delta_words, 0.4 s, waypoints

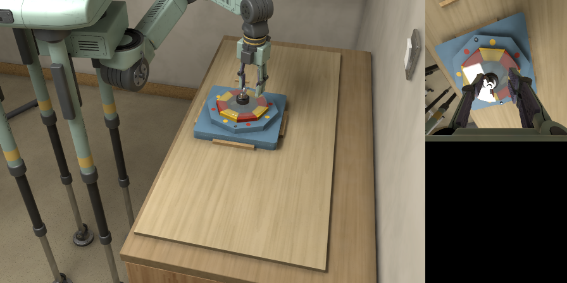R 114 780 1170, -1 100 -1, 84 1 -54, 49. Base. Camera 1771, 0 65 76, 100 0 0

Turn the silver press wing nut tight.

R left 23 down 8 near 9 tipaway 0 close 18 B500500500
